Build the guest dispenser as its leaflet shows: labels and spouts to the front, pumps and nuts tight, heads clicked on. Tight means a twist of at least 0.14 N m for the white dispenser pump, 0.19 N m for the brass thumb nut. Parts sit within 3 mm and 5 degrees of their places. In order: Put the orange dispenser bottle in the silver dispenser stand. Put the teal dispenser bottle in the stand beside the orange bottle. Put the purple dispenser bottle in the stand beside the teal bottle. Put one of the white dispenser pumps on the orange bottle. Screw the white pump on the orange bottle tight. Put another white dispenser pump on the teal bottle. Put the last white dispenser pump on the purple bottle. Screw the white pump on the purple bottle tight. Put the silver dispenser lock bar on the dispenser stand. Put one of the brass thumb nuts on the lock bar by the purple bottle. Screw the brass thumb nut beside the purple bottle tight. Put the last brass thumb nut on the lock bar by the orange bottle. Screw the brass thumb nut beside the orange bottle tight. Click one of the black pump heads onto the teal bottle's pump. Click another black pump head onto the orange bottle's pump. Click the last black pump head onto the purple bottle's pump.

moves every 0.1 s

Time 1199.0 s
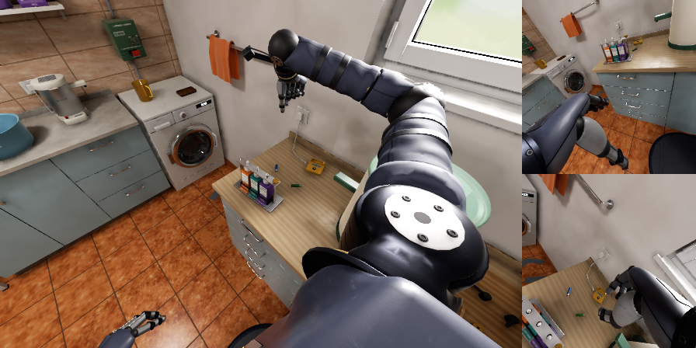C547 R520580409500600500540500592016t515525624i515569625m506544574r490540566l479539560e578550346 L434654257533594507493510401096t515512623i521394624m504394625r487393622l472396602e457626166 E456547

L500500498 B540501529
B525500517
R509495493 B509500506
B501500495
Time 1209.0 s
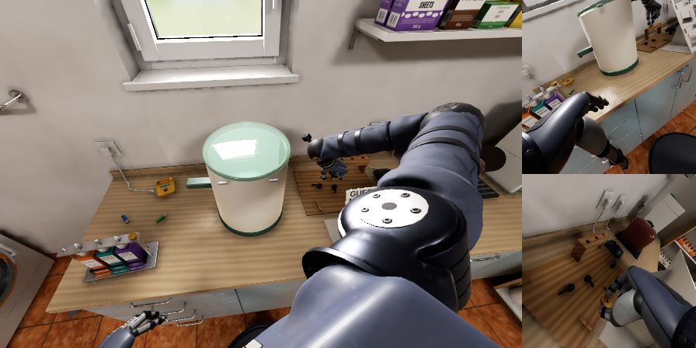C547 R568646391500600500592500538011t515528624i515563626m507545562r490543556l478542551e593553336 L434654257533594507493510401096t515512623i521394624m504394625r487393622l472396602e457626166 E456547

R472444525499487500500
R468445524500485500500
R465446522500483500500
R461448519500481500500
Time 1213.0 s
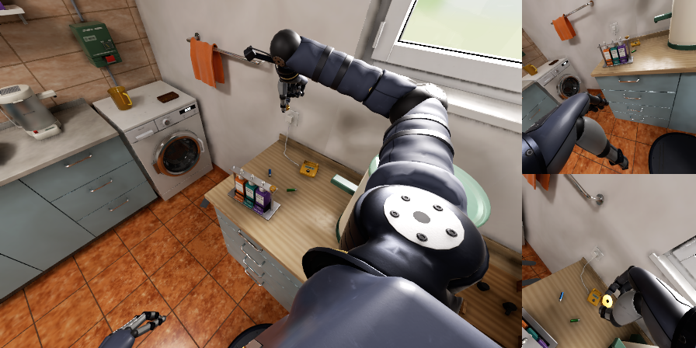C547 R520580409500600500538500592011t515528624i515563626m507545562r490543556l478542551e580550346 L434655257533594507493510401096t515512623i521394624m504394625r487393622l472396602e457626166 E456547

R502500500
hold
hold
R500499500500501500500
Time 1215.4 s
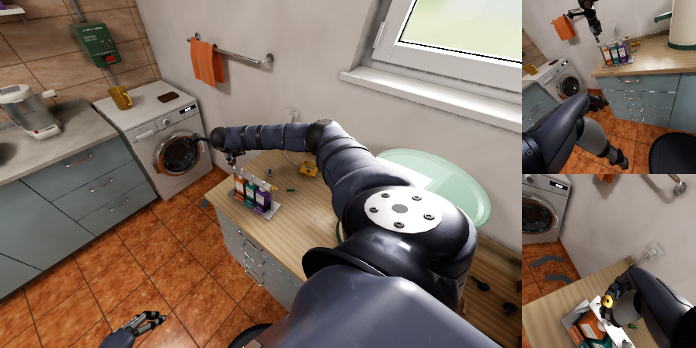C547 R470642406500600500522500598011t514528624i515563626m507545562r490543556l478542551e539573354 L434655257533594507493510401096t515512623i521394624m504394625r487393622l472396602e458626166 E456547

R499502499
hold
hold
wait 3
R500501500
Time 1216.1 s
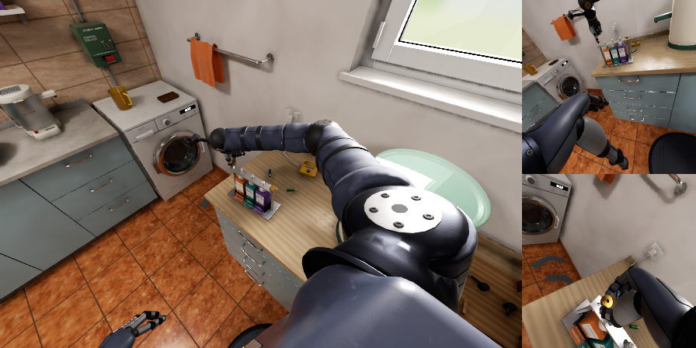C547 R470642406500600500522500598011t514528624i515563626m507545562r490543556l478542551e539574354 L434655257533594507493510401096t515512623i521394624m504394625r487393622l472396602e457626166 E456547

R500503500499500500500
R500504500
R499505500
R499505499
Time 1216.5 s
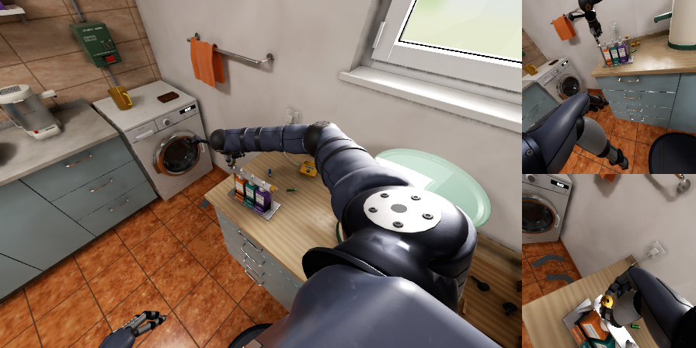C547 R470644406500600499522501598011t514528624i515563626m507545562r490543556l478542551e538574354 L434655257533594507493510401096t515512623i521394624m504394625r487393622l472396602e457626166 E456547

R500505499
R501504500
R500504500
R500504500
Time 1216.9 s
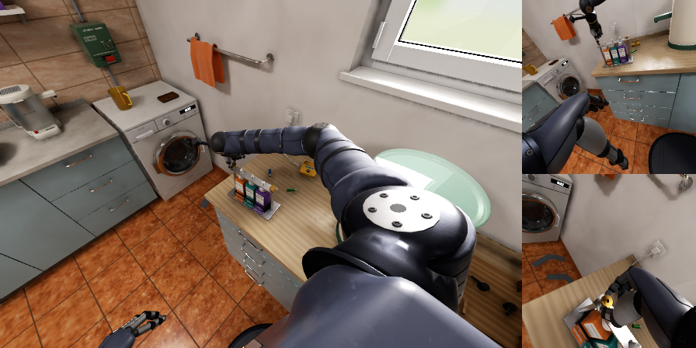C547 R470646406500600499522501598011t514528624i515563626m507545562r490543556l478542551e538575354 L434655257533594507493510401096t515512623i521394624m504394625r487393622l472396602e457626166 E456547

R500505500
R500504500
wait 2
Rt502509498
hold
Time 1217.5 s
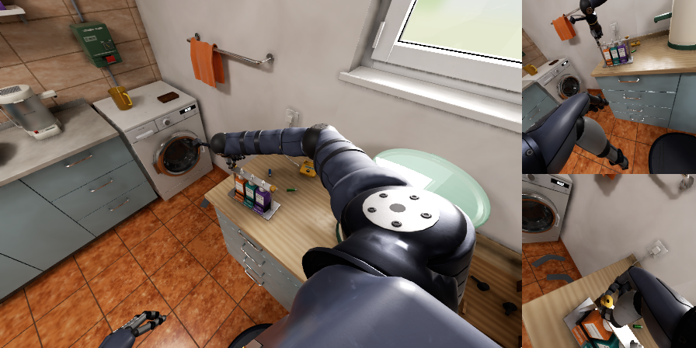C547 R470647406500600500522500598011t515528624i515563626m507545562r490543556l478542551e537576354 L434655257533594507493510401096t515512623i521394624m504394625r487393622l472396602e457626166 E456547

Rt501505499i501495499m500500501r500500501l500500501
Rt499496500i500504500m500500502r500499502l500500502
Rt498496500i502505500m500500503r500499502l500499502
Rt493498500i507503500r500499502l501499502
Rt488502500i512498500m500500502r500500502
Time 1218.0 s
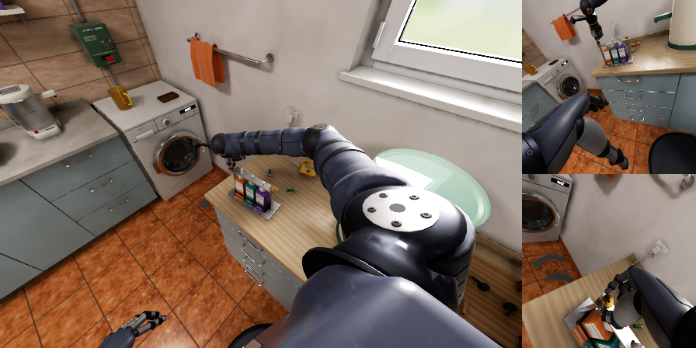C547 R470647406500600499522501598016t510525624i520567626m507545565r490542558l478541554e538576353 L434655257533594507493510401096t515512623i521394624m504394625r487393622l472396602e457626166 E456547

Rt486506500i513493500m500499502l501500502
Rt491508500i508492500r500500501
Rt499509500i501492499m500500502r500500501
Rt506511499i495490497
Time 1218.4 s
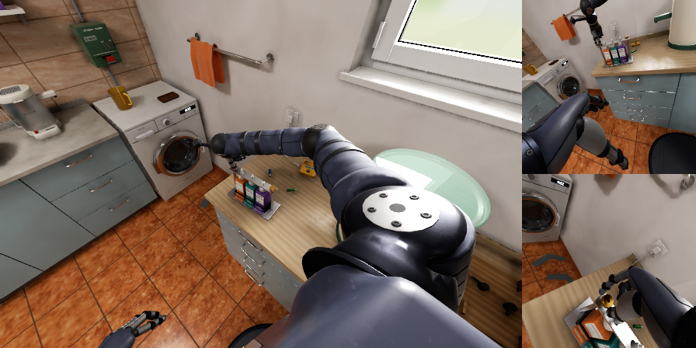C547 R470647406500600499522501598003t499533624i530557625m507544568r490542560l478541555e538576354 L434655257533594507493510401096t515512623i521394624m504394625r487393622l472396602e457626166 E456547

Rt509511499i493489497r500500501
Rt510507499i495493498l500500501
Rt510506499i496494498
Rt511506499i496494497
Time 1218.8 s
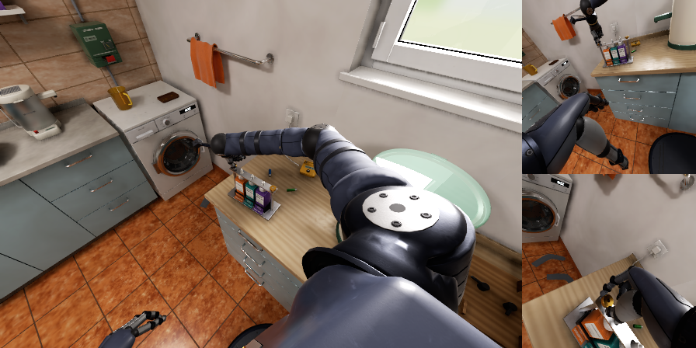C547 R470647406500600500522500598004t502532624i526557625m507545568r490542561l478541556e538576354 L434655257533594507493510401096t515512623i521394624m504394625r487393622l472396602e457626166 E456547

Rt511507499i495494497m500500501
Rt511508498i494494497
Rt511509497i494493497
Rt511510497i495492497
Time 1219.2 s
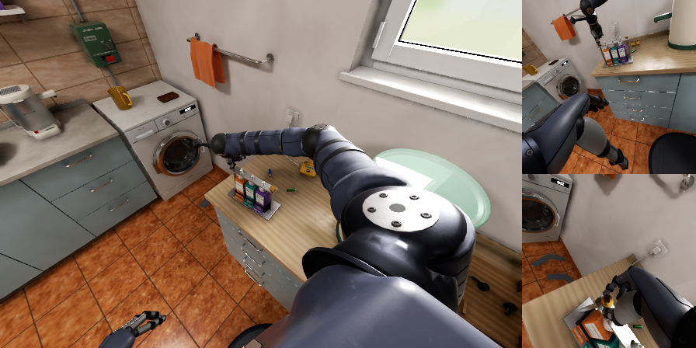C547 R470647406500600500522500598009t507529624i521560626m507545569r490542561l478541556e538576354 L434655257533594507493510401096t515512623i521394624m504394625r487393622l472396602e457626166 E456547

Rt510511497i497491497
Ri498490497
Rt503500500i498502500
Rt501497500i499505500
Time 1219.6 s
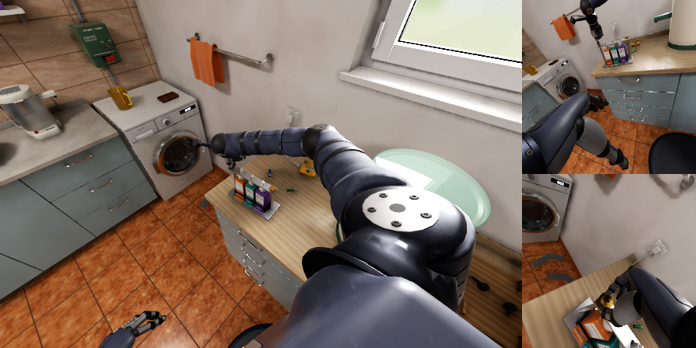C547 R470647406500600500521500598012t513527625i515563626m507545569r490542561l478541556e537576354 L434655257533594507493510401096t515512623i521394624m504394625r487393622l472396602e457626166 E456547

Rt500496500i500505500
Rt496498500i504503500
Rt490501500i510499500
Rt486506500i513494500r500500501
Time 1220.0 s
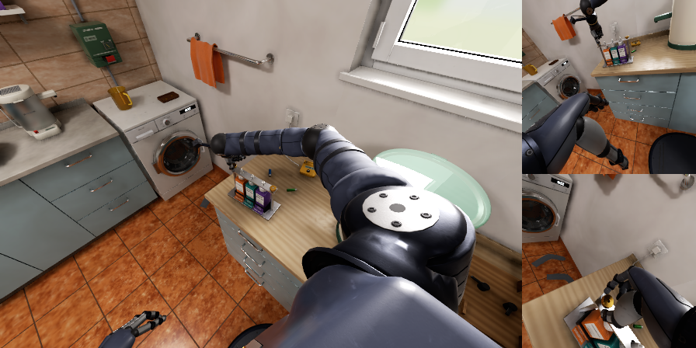C547 R470647406500600500522501598016t509524625i520567626m507545569r490542561l478541556e538576354 L434655257533594507493510401096t515512623i521394624m504394625r487393622l472396602e457626166 E456547

Rt488508499i511493499
Rt496508499i505492499
Rt504510499i498491498
Rt509511499i494489497
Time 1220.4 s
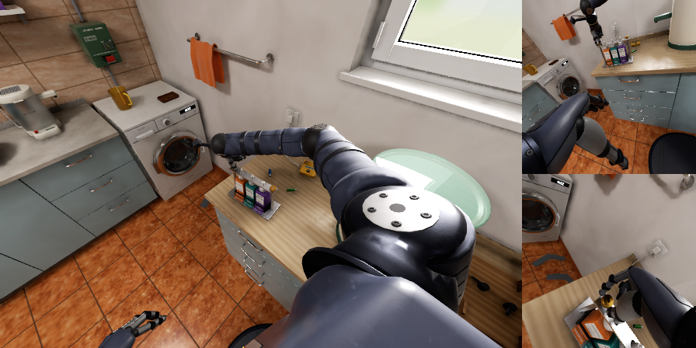C547 R470647406500600499522501598002t500534624i529555624m507545569r490542562l478541556e538576354 L434655257533594507493510401096t515512623i521394624m504394625r487393622l472396602e457626166 E456547

Rt511508500i494492498
hold
Rt510507499i495494498
Rt510507498i495494497
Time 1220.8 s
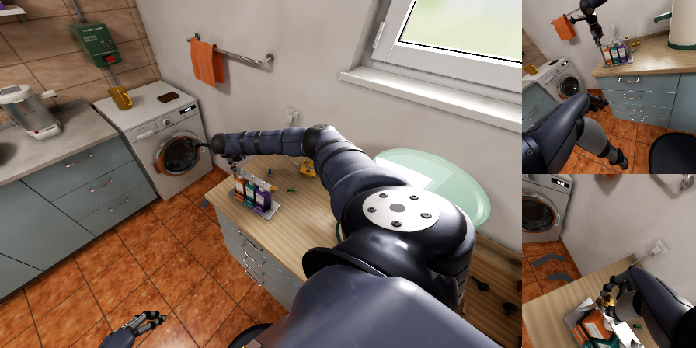C547 R470647406500600500521500598004t503532625i526557626m507545569r490542562l478541556e538576354 L434655257533594507493510401096t515512623i521394624m504394625r487393622l472396602e457626166 E456547

Rt511508498i495494497
Rt512509498i495493497
Rt512510497i495493497
Rt511511497i495492497
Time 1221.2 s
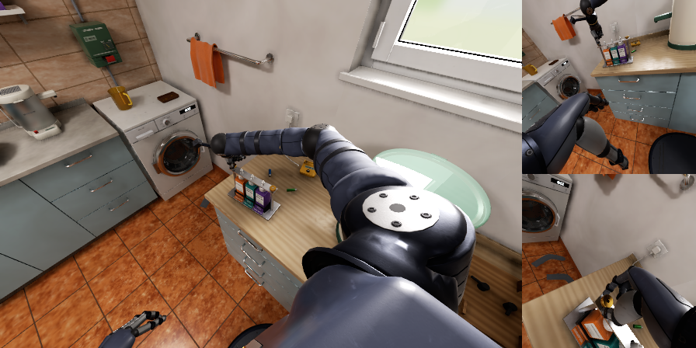C547 R470647406500600500522500598010t510528625i520561626m507545569r490542562l478541556e537576354 L434655257533594507493510401096t515512623i521394624m504394625r487393622l472396602e457626166 E456547

Ri496491497
Rt503500500i497501500
Rt502498499i499504500
Rt501496499i500505500
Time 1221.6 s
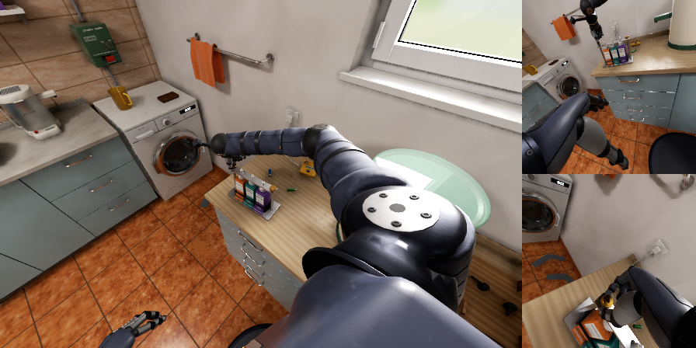C547 R470647406500600500522500598014t514526624i516564626m507545569r490542562l478541556e538576354 L434655257533594507493510401096t515512623i521394624m504394625r487393622l472396602e457626166 E456547

Rt498497499i502504499
Rt492500500i507501500
Rt487504500i512496500
Rt487508500i513493500
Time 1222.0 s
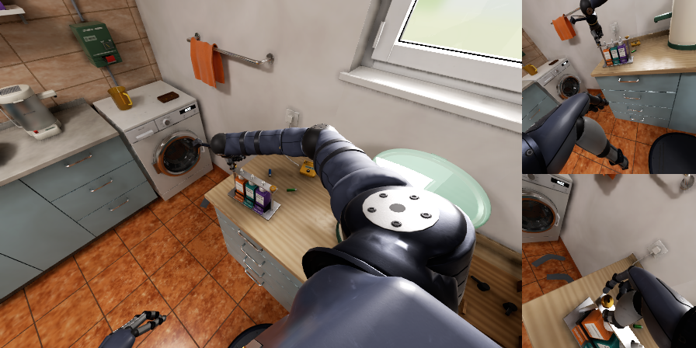C547 R470647406500600500522501598013t504526624i526565626m507545569r490542562l478541556e538576354 L434655257533594507493510401096t515512623i521394624m504394625r487393622l472396602e457626166 E456547

Rt492508500i507492500
Rt500509500i500491499
Rt507511499i494489497
Rt510511499i494489497
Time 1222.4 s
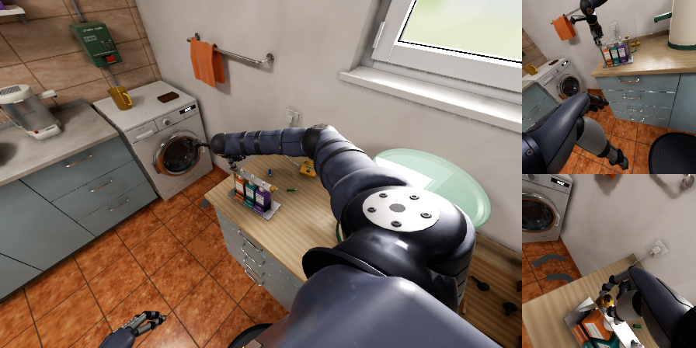C547 R470647406500600499522501598001t500534624i528555625m507545569r490542562l478541556e538576354 L434655257533594507493510401096t515512623i521394624m504394625r487393622l472396602e457626166 E456547

Rt511507500i496494498
Ri496494498
Rt510507499i495494497
Rt511507498i495494497
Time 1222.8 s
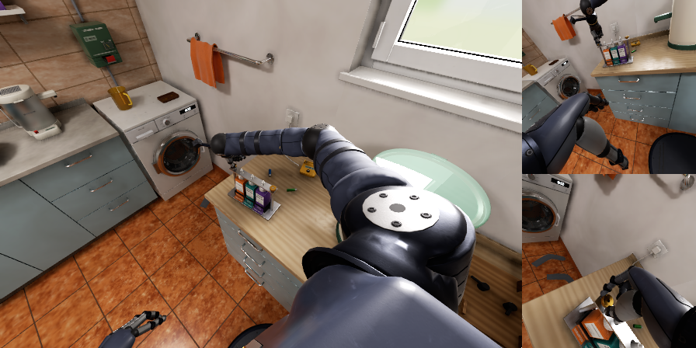C547 R470647406500600500521501598005t503531625i525557626m507545569r490542562l478541556e538576354 L434655257533594507493510401096t515512623i521394624m504394625r487393622l472396602e457626166 E456547

Rt511508497i494494496
Rt512509497i494493497
Rt511511497i494492497
Rt510512497
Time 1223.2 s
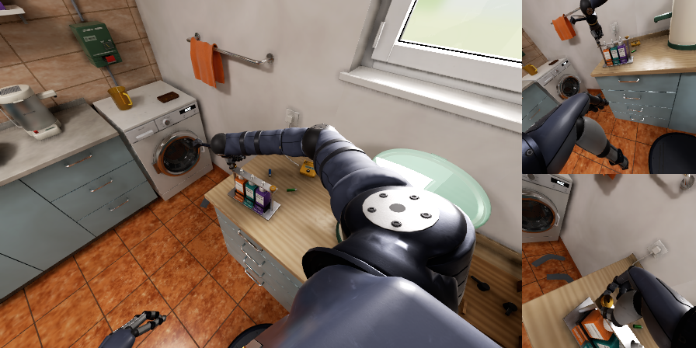C547 R470647406500600500522500598010t510528625i519561626m507545569r490542562l478541556e538576353 L434655257533594507493510401096t515512623i521394624m504394625r487393622l472396602e457626166 E456547

hold
Rt502499499i499502500
Rt500496499i499505500
Ri500505500
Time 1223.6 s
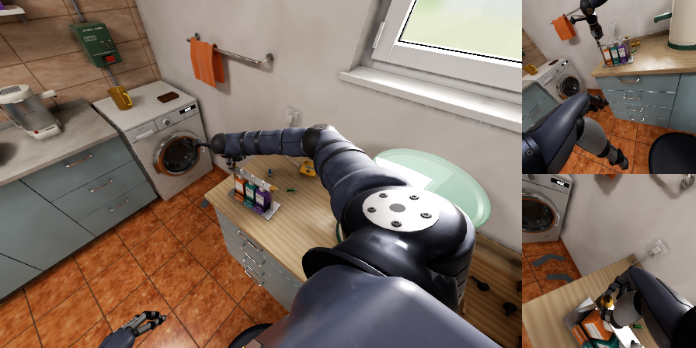C547 R470647406500600500522500598015t514525624i516565626m507545569r490542562l478541556e538576354 L434655257533594507493510401096t515512623i521394624m504394625r487393622l472396602e457626166 E456547

Rt495498500i505503500
Rt489502500i511498500
Rt486506500i514494500
Rt490509500i510492500
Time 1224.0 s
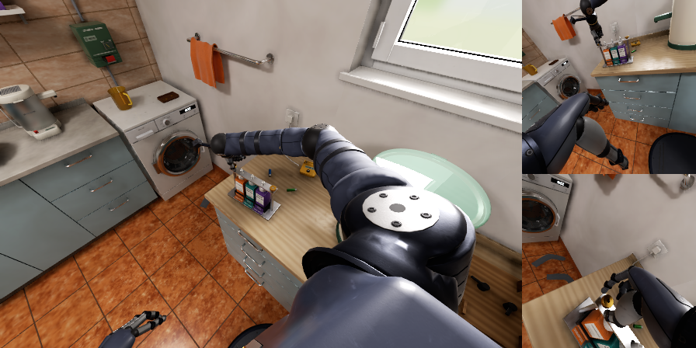C547 R470647406500600500522501598011t501528624i529563626m507545569r490542562l478541556e538576354 L434655257533594507493510401096t515512623i521394624m504394625r487393622l472396602e457626166 E456547

Rt497509500i503492499
Rt505510500i496490498
Rt509511499i493489497
Rt511508500i495493498
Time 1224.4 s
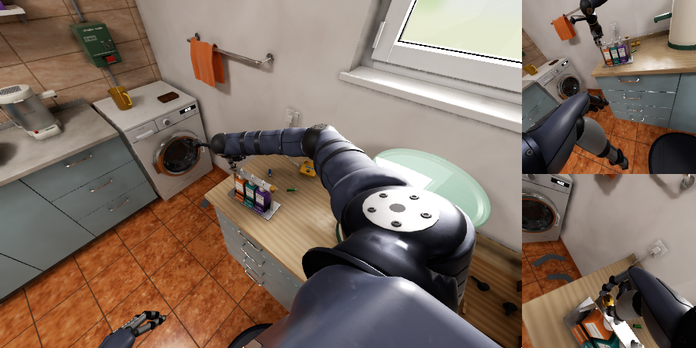C547 R470647406500600499522501598001t501534624i528555625m507545569r490542562l478541556e538576354 L434655257533594507493510401096t515512623i521394624m504394625r487393622l472396602e457626166 E456547

Rt510507499i496494498
Rt510507499i496494497
Rt510507498i495494497
Rt511508498i494494497
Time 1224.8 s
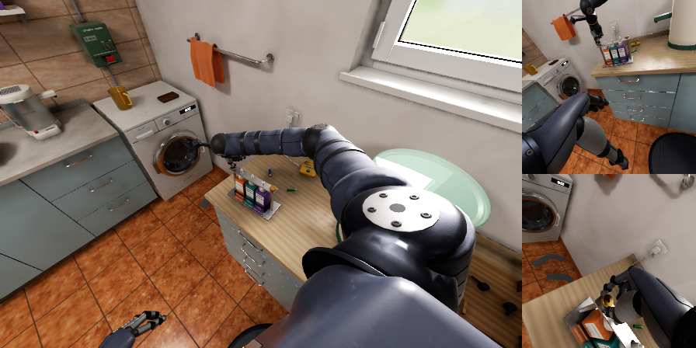C547 R470647406500600500521501598006t504531625i525558626m507545569r490542562l478541556e538576354 L434655257533594507493510401096t515512623i521394624m504394625r487393622l472396602e457626166 E456547

Rt511509497i494493497
Rt511510497i494493497
Rt510511497
Rt509512497i497491497
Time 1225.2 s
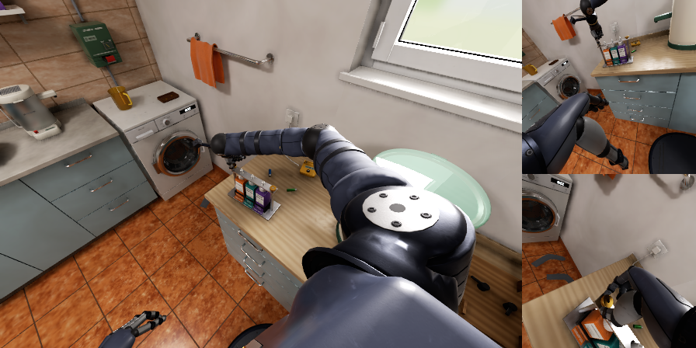C547 R470647406500600500522500598010t512528625i517562626m507545569r490542562l478541556e537576354 L434655257533594507493510401096t515512623i521394624m504394625r487393622l472396602e457626166 E456547

Rt503500500i498501500
Rt501497499i499504500
Rt500496499i500505499
Rt497498499i503503499
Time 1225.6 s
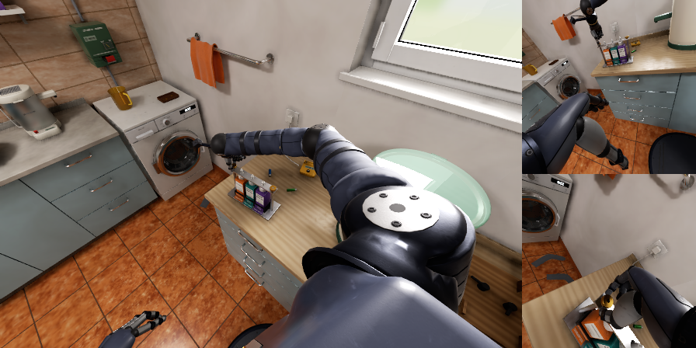C547 R470647406500600500522500598016t514525624i516566625m507545569r490542562l478541556e538576354 L434655257533594507493510401096t515512623i521394624m504394625r487393622l472396602e457626166 E456547

Rt491501500i509500500
Rt486505500i512496500
Rt487507500i512493500
Rt494508500i506492500
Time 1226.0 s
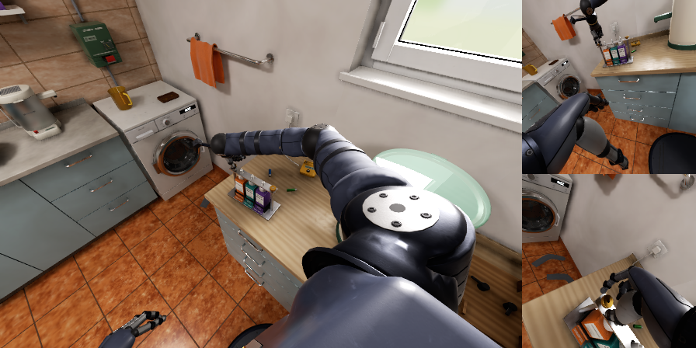C547 R470647406500600500522501598009t499529624i530561625m507545569r490542562l478541556e538576354 L434655257533594507493510401096t515512623i521394624m504394625r487393622l472396602e457626166 E456547

Rt502509500i499491499
Rt508511499i494489497
Rt509511499i493490497
Rt510507500i495494498
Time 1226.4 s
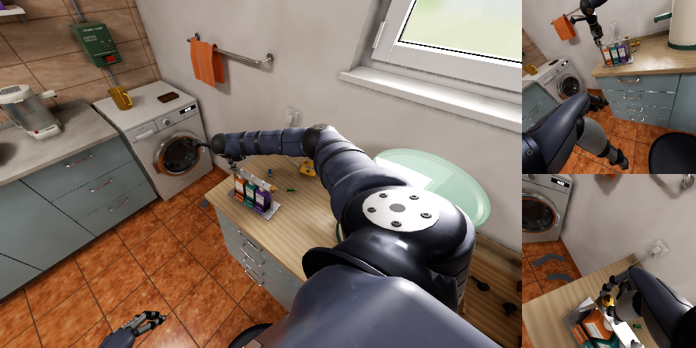C547 R470647406500600499522501598001t501534624i527555625m507545569r490542562l478541556e537576354 L434655257533594507493510401096t515512623i521394624m504394625r487393622l472396602e457626166 E456547

Rt510507499
Rt511507499i496494498
Rt511508498i495494497
Rt511508498i494494497
